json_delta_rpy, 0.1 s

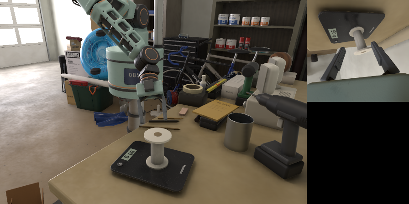R 673 17 118, 70 2 -71, 14 98 16, 66. Camera 1264 -71 424, -92 13 -38, 14 99 1

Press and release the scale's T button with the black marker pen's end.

{"arm": {"position": {"x": -6.9, "y": 1.2, "z": -0.5}, "rotation": {"roll": 2.5, "pitch": 2.4, "yaw": -2.3}}}
